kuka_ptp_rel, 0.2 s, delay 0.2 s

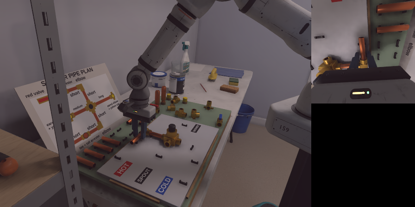R joints 40 54 91 -2 34 -69, 509 -376 71, -1 -1 -100, 51 -86 0, 23. Torso joints 548. Base. Camera 832 246 509, -49 -77 -40, -85 52 3

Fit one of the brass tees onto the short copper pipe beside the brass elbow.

PTP_REL {A1 0.30, A2 -1.72, A3 0.83, A4 0.04, A5 0.95, A6 0.88}
